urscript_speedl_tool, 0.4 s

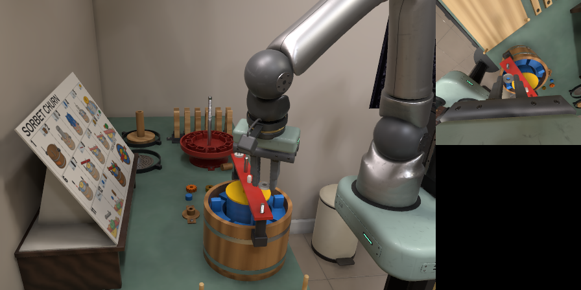R 102 354 618, 8 98 20, -93 0 37, 23. Base. Camera 632, 1 41 91, 100 -3 0

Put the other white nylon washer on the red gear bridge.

speedl(in_tool([0.009, -0.001, 0.039, 0.00, 0.00, 0.00]), a=5)
rq_move(252)
set_base([0.000, 0.000, 0.000])
